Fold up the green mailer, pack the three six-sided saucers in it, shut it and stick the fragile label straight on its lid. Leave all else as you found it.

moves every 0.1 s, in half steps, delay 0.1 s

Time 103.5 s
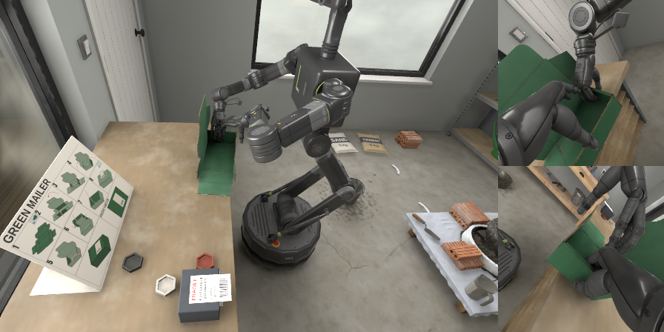C541 R488700526494599486515487402005t515537624i520558625m504556625r487554622l473555609e534654614 L501681506483598511580520444096t515512623i521393624m504377620r487393622l472396602e530620410

L492494461502524501500i500503501m500513503e529456461
L496496482m500506502e513476482
L502500497501502498500e503494495
L502498501e501500498
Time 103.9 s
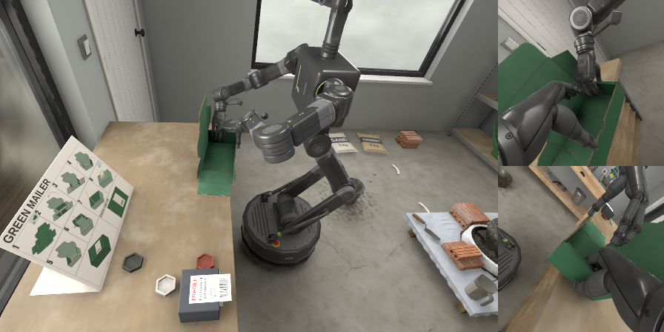C541 R488700526493599487515488402005t515537624i521558626m504556625r487554622l473555609e535654614 L499680499485598515570521431096t515512623i521394624m504393625r487393622l472396602e536612401

hold
Rt500512496
Rt500516494i500490496m500496498r501498499l500499500
Rt502527488i499484494m501493497r501496498 Le510526494
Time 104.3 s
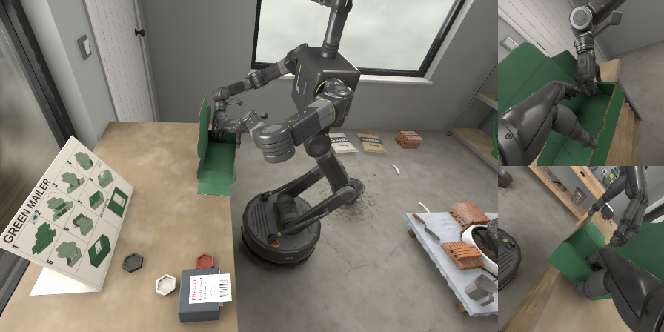C541 R488700526493599487515488402004t515538624i521558625m504556625r487554622l473555609e535654614 L499680499485598515570521431096t515512623i521394624m504394625r487393622l472396602e536612401

Rt503533483i499480492m501491496r501495498l500498499 Le520548488
Rt503533482i499480491r500496498 Le526560490
Rt503534482i498479491m500491496 Le527560492
Rt501534482i495480491 Le528560495
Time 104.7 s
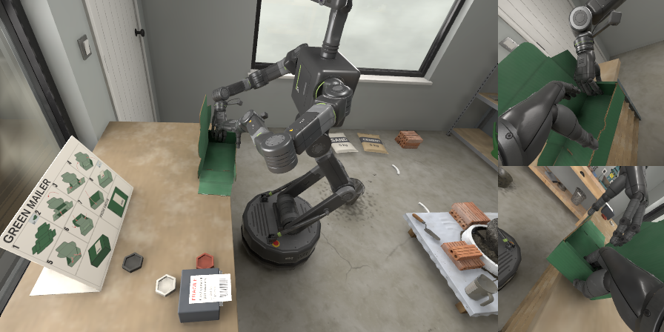C541 R488700526493599487515488402003t518537624i528556625m505555624r487554621l473554609e535654614 L499680499486598515570521431096t515512623i521394624m504394625r487393622l472396602e541623399

Ri492483492r501496498 L502500501e528562500
Le529560502
Le529560505
Ri493481491l502498500 Le529560510
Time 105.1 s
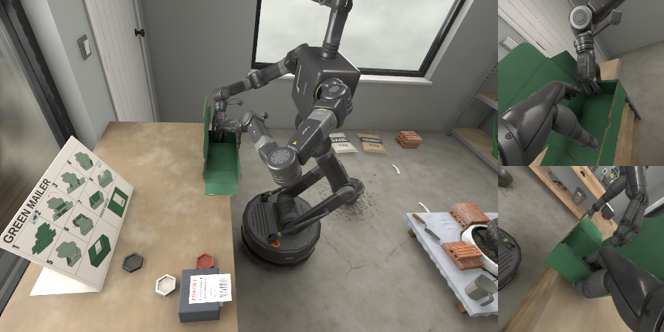C541 R488700526493599487515488402003t517537624i526556625m504555625r488554621l473554609e535654614 L500680499486598515570521431096t515512623i521394624m504394625r487393622l472396602e547635400

Le530562512
Le531562518
Le534562521
Rt499521492i493487495m500496498r500498499l500499499 L505498487497506501500e533538507
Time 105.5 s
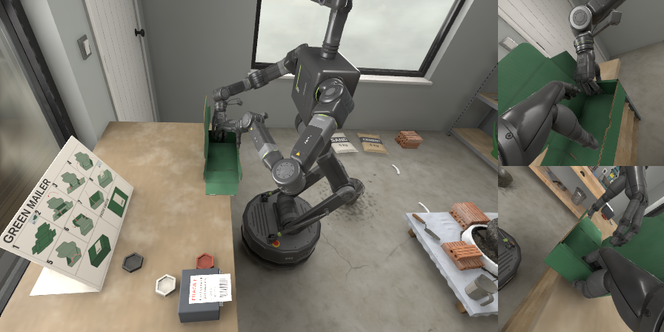C541 R488700526493599487515488402003t518537624i528555625m504555625r488554621l474554609e534654614 L500680499486598515570521431096t515512623i521394624m504394625r487393622l472396602e552645402

Rt500502500i499499500m500499500r500499500l500499500 L514500459494518499500e532490472
Rt500499500i501501500m500501500r500501500l500501500 L519500437492526498500
R500496500t500499500i502502500m500502500r500502500l500502500 L520498428493530496500
R500494500t500499499i501502499r500503500 L521498427494530494500
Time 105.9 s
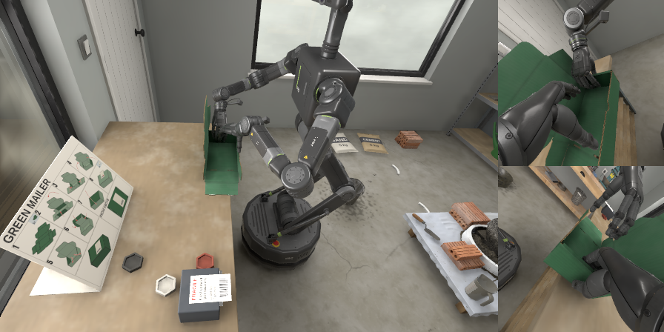C541 R488700526493599487515488402007t518534625i528558626m504556625r488555621l474555609e535654614 L503681488489599512558516420096t515512623i521394624m504394625r487393622l472396602e560642395

R500490500t500498500i501502500m500503500r500503500l500503500 L521498429494530494500
R502480501t498493499i499507499m500508500r500509500l500510500 L521498429491530495500
R502460501t498487500i496513500m500513500r500509500l499514500 L521498429491530495500
R502444501t498484500i495516500m500517500r500513500l498518500 L522498432493530496500
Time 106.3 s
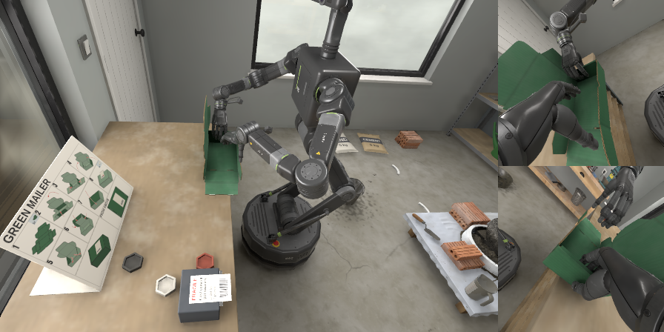C541 R488696526493599487515488402021t517528624i527565625m504564625r488564621l474565609e534653615 L508681473495600508539510409096t515512623i521394624m504394625r487393622l472396602e567631387

R500436500t499485500i497516500m500516500r500515500l500515500 L523498430493532496500
R500438500i497510500r500514500l500513500 L518498444495526497500
R500436500i497505500 L510498471497514498500
R502450488503504499500
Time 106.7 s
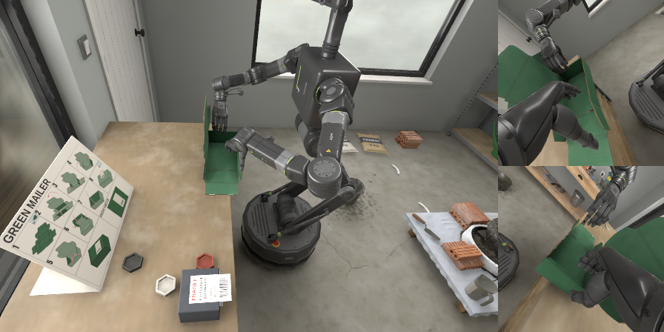C541 R488683526493599487515488402051t515514624i523580625m504580625r488580621l473582610e531648616 L511680461498600506523506403096t515512623i521394624m504394625r487393622l472396602e572626383

R506476462507516495500
R509498436512526491500
R510506425513530489500
R509522436512526491500
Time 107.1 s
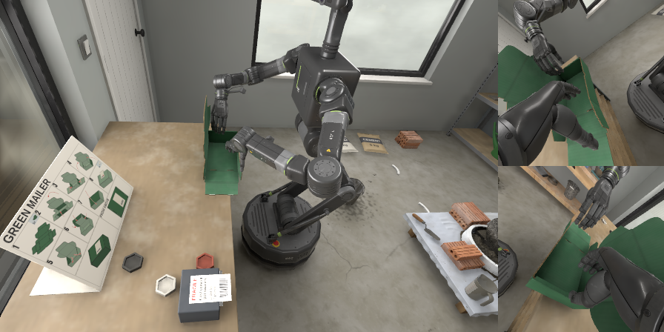C541 R489681515497600495499495400052t515513624i521580625m504580625r488581621l473583609e525649608 L511680462498600505523505403096t515512623i521394624m504394625r487393622l472396602e572627384

R506554457507518495500
R505578480504510498500
R503590495
R502584501
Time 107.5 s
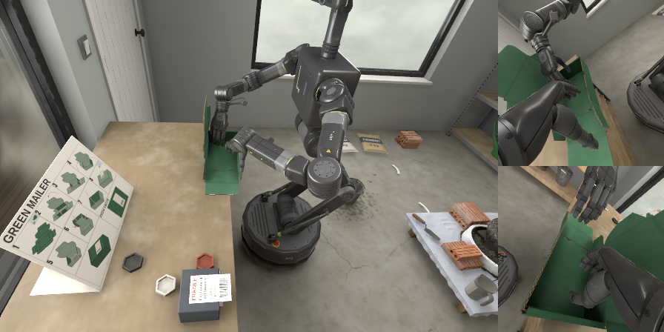C541 R490695509500600499490500401052t515513624i521580625m504580625r488581621l473583609e526655601 L511681461498600505523506403096t515512623i521394624m504394625r487393622l472396602e572627384

R501570503e515518497
R502544501
R502520501
hold
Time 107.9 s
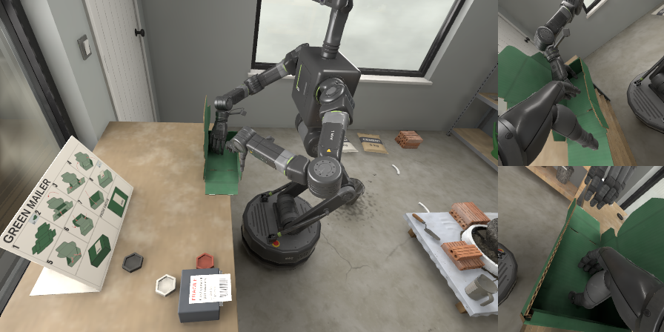C541 R490704508499600499490499401053t516511624i521580625m504580625r488581621l473583609e528657600 L512680461498600505523506403096t515512623i521394624m504394625r487393622l472396602e572627384

Rt499502501
Rt499503501
hold
Rt499504501
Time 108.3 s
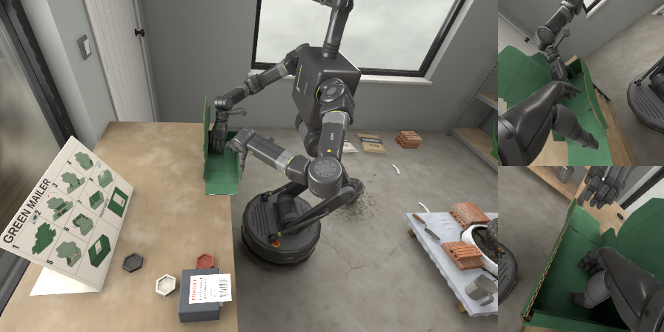C541 R490703508499600500490500401053t516512624i521580625m504580625r488581621l473583609e528657600 L512680461498600505523506403096t515512623i521394624m504394625r487393622l472396602e572627384

L495500502
Ri499501501
Rt498504500
Ri499502501
Rt499505500
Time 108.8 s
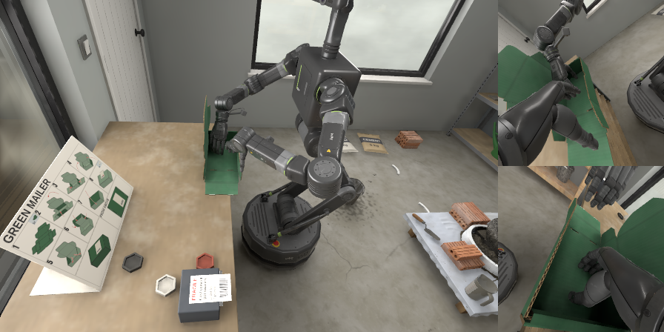C541 R490703508500600500490500401053t515512625i521579626m504580625r488581621l473583609e528657600 L511681462498600505523506403096t515512623i521394624m504394625r487393622l472396602e571627384

R502520505t499505500i500502500
hold
hold
L520502493
Ri501502500 L554506482501500498500
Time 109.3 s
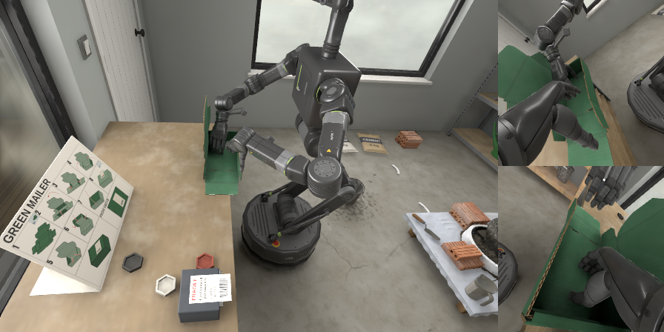C541 R490703508500600500490500401052t515512625i521580626m504580625r488581621l473583609e528657600 L511681461498600505523506403096t515512623i521394624m504394625r487393622l472396602e573626383

Rt499505500 L577508474
L582510473502500501500
Rt498505499 L575518473503498502500
L569532472506494501500
